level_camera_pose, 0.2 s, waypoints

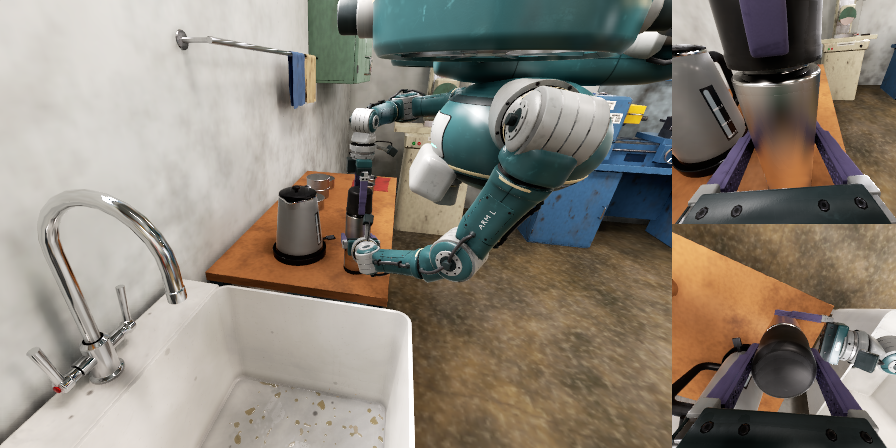R 73 337 810, -1 100 0, 10 0 -99, 72. L 73 448 823, -6 26 96, 100 0 6, 72. Camera 1357, 1 44 90, 100 -2 0
R518584452499600500510500401072 L518612456494526596600500506072

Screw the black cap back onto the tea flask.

R519585453500600500460499408063 L518612456494526596600500506064
